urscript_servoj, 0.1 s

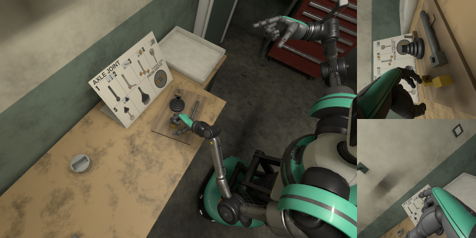R joints 43 78 9 130 -94 53 -73, 447 -196 486, 39 91 -17, 92 -40 -3, 72, tips 15 -12 123, 15 106 124, 6 43 75, -10 40 66, -22 39 60. L joints 32 13 -31 107 -6 -72 -25, 595 115 65, 51 51 -69, -72 70 -2, 45, tips 15 -17 124, 31 -77 126, 6 -77 125, -10 -40 66, -21 -39 60. Torso joints 241. Base. Camera 429 450 867, 19 -43 -88, -82 -56 9
servoj([0.7442, 1.3541, 0.1554, 2.2717, -1.6468, 0.9337, -1.2724]) # right
rq_move(64) # right
set_thumb([0.015, -0.012, 0.123]) # right
set_index([0.015, 0.106, 0.124]) # right
set_middle([0.006, 0.043, 0.075]) # right
set_ring([-0.010, 0.040, 0.066]) # right
set_little([-0.022, 0.039, 0.060]) # right
servoj([0.5536, 0.2337, -0.5384, 1.8741, -0.1016, -1.2631, -0.4383]) # left
rq_move(136) # left
set_thumb([0.015, -0.017, 0.124]) # left
set_index([0.031, -0.077, 0.126]) # left
set_middle([0.006, -0.077, 0.125]) # left
set_ring([-0.010, -0.040, 0.066]) # left
set_little([-0.021, -0.039, 0.060]) # left
set_torso([0.241])
set_base([0.000, 0.000, 0.0000])

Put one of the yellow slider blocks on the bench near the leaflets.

servoj([0.7392, 1.3508, 0.1629, 2.2719, -1.6465, 0.9371, -1.2742]) # right
rq_move(66) # right
set_index([0.016, 0.106, 0.124]) # right
set_little([-0.021, 0.039, 0.060]) # right
servoj([0.6231, 0.2029, -0.5903, 1.8388, -0.1184, -1.3358, -0.4046]) # left
rq_move(133) # left
set_index([0.033, -0.079, 0.126]) # left
set_middle([0.006, -0.076, 0.125]) # left
set_ring([-0.010, -0.041, 0.066]) # left
set_little([-0.022, -0.039, 0.059]) # left
